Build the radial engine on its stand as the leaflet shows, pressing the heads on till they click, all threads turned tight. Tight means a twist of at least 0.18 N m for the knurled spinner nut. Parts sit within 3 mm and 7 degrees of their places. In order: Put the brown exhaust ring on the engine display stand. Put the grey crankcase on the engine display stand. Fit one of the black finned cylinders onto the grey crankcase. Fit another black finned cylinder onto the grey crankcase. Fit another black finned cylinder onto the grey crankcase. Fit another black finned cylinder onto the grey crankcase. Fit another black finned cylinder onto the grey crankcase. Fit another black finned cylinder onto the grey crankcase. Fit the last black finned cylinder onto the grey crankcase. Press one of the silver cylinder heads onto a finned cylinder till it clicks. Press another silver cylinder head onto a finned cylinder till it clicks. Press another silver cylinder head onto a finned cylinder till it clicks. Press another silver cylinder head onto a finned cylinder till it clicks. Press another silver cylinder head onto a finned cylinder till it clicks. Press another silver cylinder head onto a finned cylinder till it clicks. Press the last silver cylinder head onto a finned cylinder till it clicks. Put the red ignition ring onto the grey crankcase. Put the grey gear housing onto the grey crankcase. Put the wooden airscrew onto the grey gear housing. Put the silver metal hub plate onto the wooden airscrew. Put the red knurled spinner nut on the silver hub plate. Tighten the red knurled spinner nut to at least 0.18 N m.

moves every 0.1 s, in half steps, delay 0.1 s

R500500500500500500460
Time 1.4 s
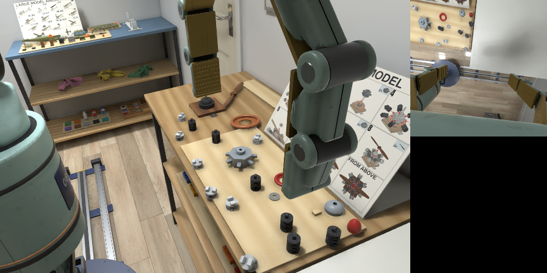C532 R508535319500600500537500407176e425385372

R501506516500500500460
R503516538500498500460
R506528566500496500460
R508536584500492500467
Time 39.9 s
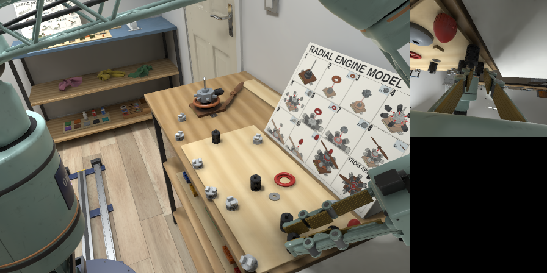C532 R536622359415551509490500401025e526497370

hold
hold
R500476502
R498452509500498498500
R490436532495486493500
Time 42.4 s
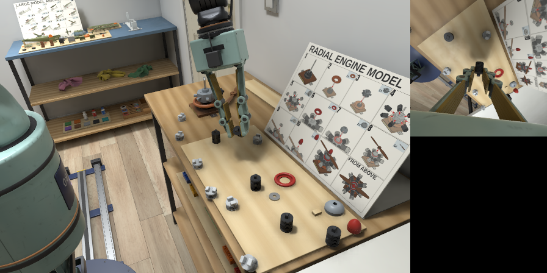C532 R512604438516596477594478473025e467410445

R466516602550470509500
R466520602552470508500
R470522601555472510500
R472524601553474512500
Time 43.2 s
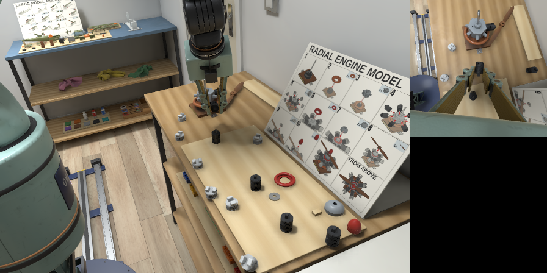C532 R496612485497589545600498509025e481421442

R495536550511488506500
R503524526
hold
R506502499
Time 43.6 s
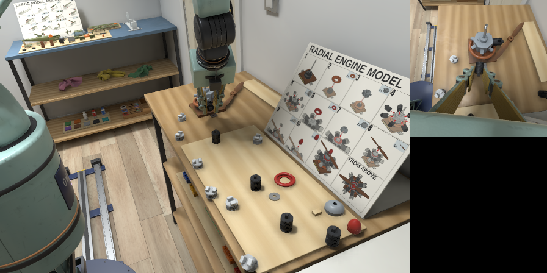C532 R494617495490586550599502516025e486428447

hold
hold
hold
R504500499
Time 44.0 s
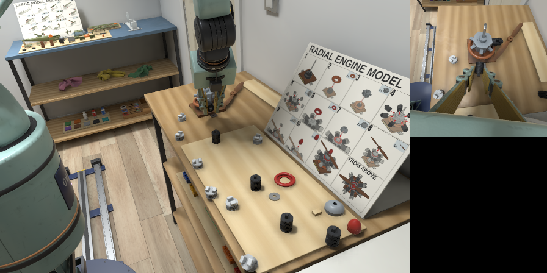C532 R494617495491586551599501516025e487428447

hold
hold
hold
R499500506
R495500515
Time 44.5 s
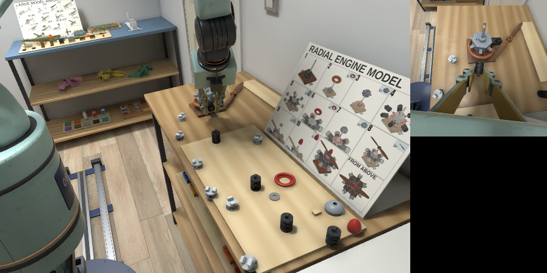C532 R495617495491586551599501516025e487428446

R494500523500500502500
R495498525
R498498523
R495500519
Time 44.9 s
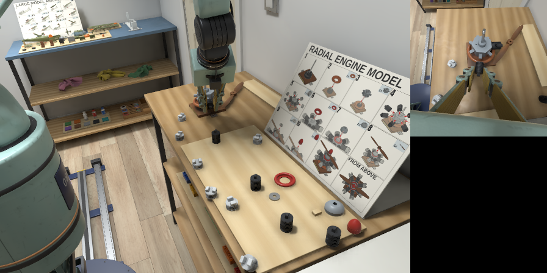C532 R494617500490586550599502516025e485428451

R497500515
R498500511
R500500508
R500500508
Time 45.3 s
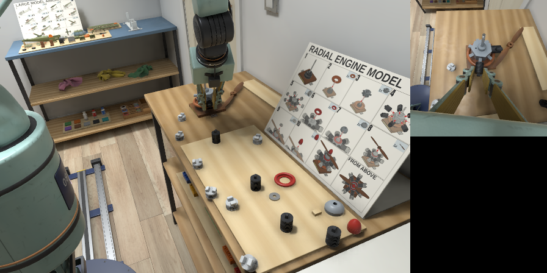C532 R493617503490586551599502516025e485428453

hold
hold
hold
hold
hold
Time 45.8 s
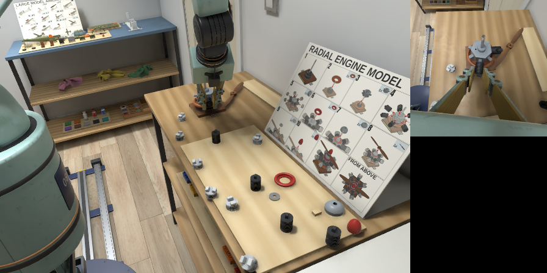C532 R493617503490586551599502516025e484428453

hold
R498500500
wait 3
R499500504
R498500509
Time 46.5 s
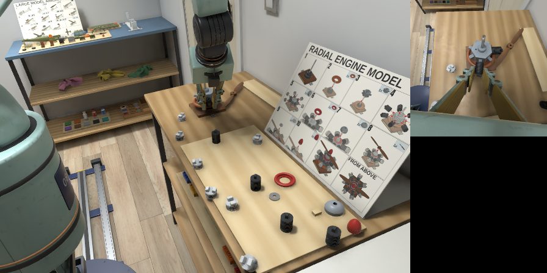C532 R493617504490586551599502516025e484428454

R498500511
R500500510
R500500510
R500500508
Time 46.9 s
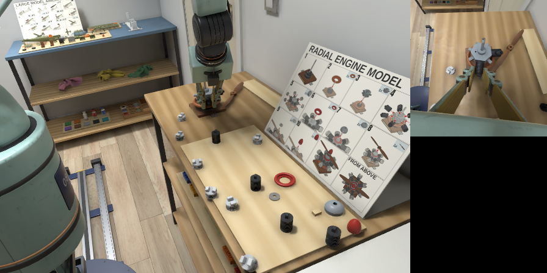C532 R492617506490586551599502516025e484429455

R499500504
hold
hold
R500500502500500500508
hold
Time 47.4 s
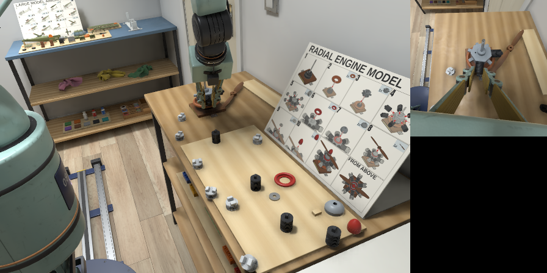C532 R492617506490586550599502516025e483428456

hold
hold
R501488496502500498500
R503464485501502496500
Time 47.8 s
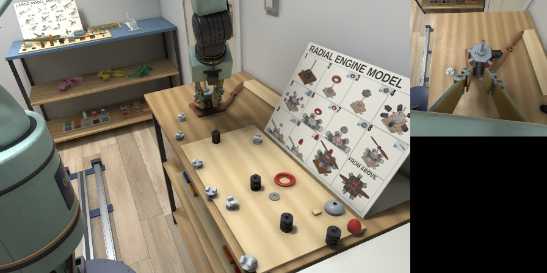C532 R492617506490586550599502516034e483428455

R509448464499504494500
R519446437495506493500
R531458417486502488500
R536474400477496484500
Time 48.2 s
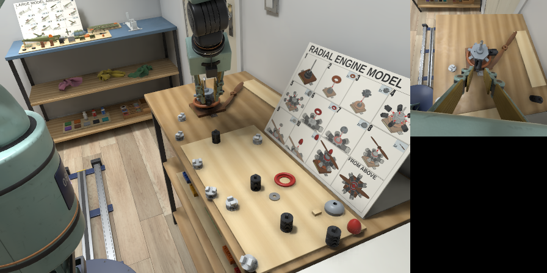C532 R496607497496587549599497513034e475416445

R539488395468490482500
R541496393461486479500
R541496393457484478500
R543498392455484476500
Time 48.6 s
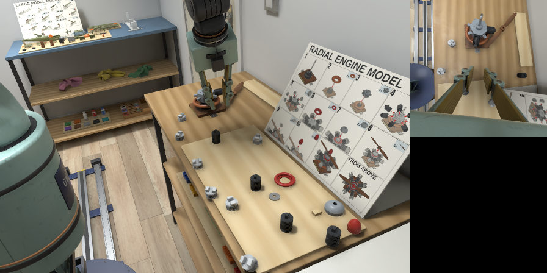C532 R503604475506595530597487522034e468409439

R543502390453484476500
R541504391451484477500
R541504391451484479500
R541504391452484481500
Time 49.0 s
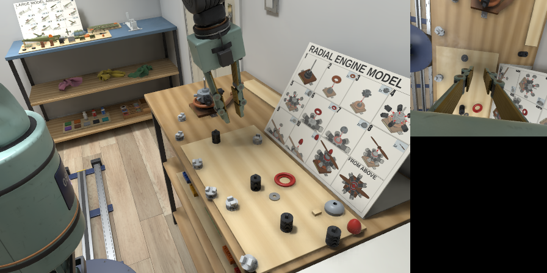C532 R513603452519598503590481539034e466407439

R541502391452484483500
R541502393454486482500
R543502392456486482500
R545504394456486482500
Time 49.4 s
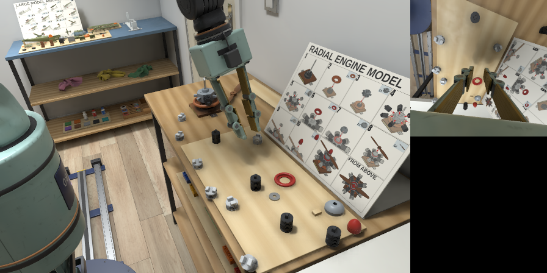C532 R521604429531593478583485554034e471411439

R543504394456486482500
R543504394456484482500
R545504392457484479500
R545504392459484479500
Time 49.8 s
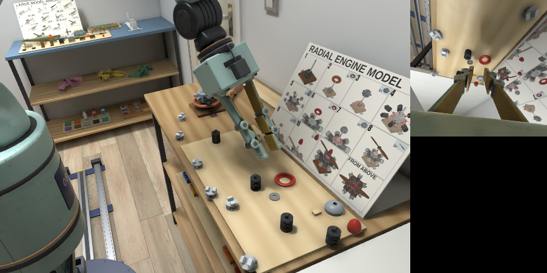C532 R530604407545580459574493567034e483421437

R544508396461486479500
R544508396463486476500
R546514398469490477500
R546520400480498479500
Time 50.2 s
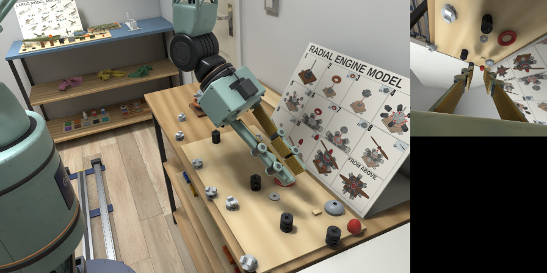C532 R539606384559561448566500575034e500438428

R543526417487504484500
R536536440492506489500
R525532469
R510518488
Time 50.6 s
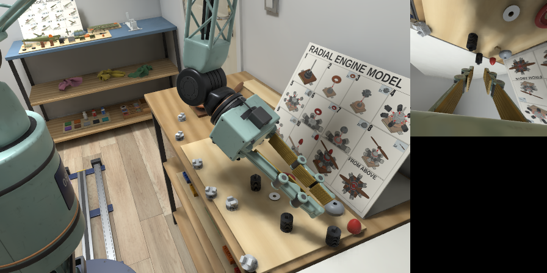C532 R548611368563553442568500574034e510451418

hold
R500502502
hold
hold
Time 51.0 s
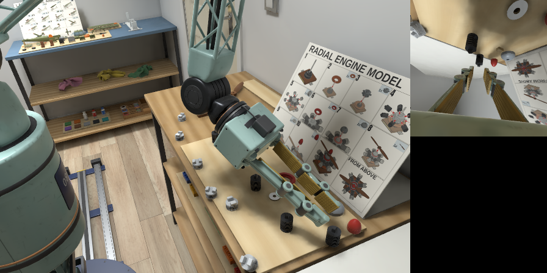C532 R548613368563552442568500573034e511452418

R507514495
R512526488
R517534483
R515530483
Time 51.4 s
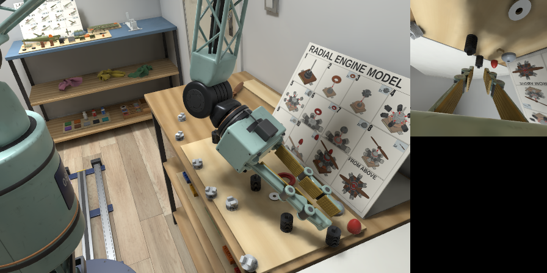C532 R550616366563551442568500573034e514457416

R514526487
R511518492
R504508497
hold
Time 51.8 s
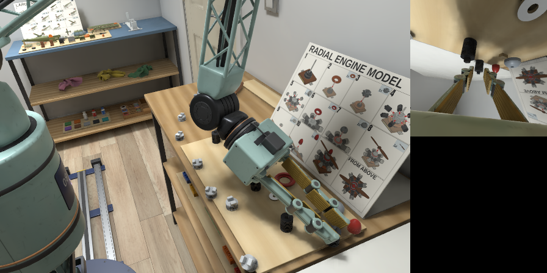C532 R553621364563551442568500573034e516461414

R500500500
hold
R500500500500500500491
hold
R500500500
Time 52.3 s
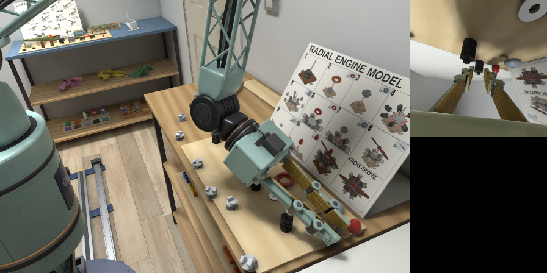C532 R553621364563551442568500573033e516461414

hold
hold
R500500500500500500497
hold
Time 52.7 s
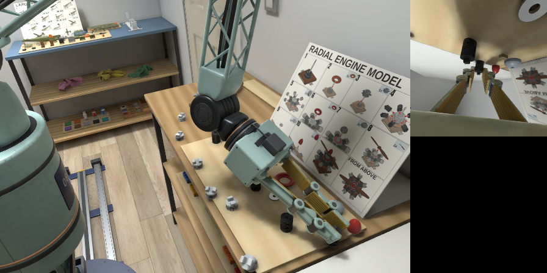C532 R553621364563551442568500573025e516461414

R500500500500500500496
R500500500500500500509
hold
hold
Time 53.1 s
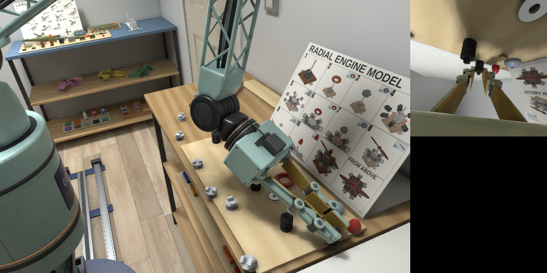C532 R553621364563551442568500573025e516461414

hold
hold
R499476504502502500500
R496452513506500499500
R488448547511496502500
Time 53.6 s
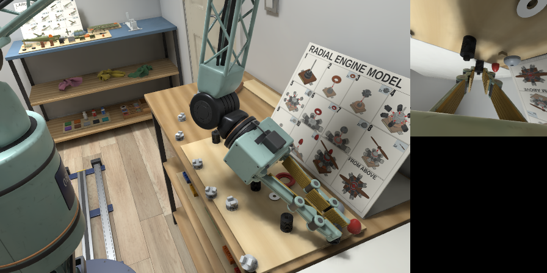C532 R552616365563552442568498573025e513455414

R484462580516492507500
R481478603521492512500
R476486610530494519500
R477494614539496523500
